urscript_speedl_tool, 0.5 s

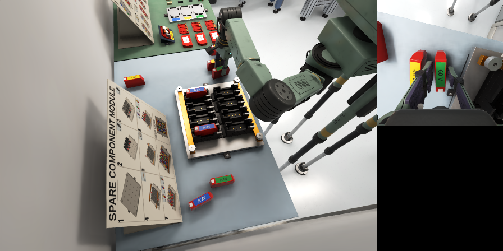R 141 691 690, 0 100 0, 38 0 -92, 32. Base. Camera 1596, -1 87 49, 100 2 0

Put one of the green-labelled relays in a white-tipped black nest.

speedl(in_tool([0.000, 0.000, -0.001, 0.01, -0.01, 0.00]), a=5)
rq_move(228)
set_base([0.000, 0.000, 0.000])
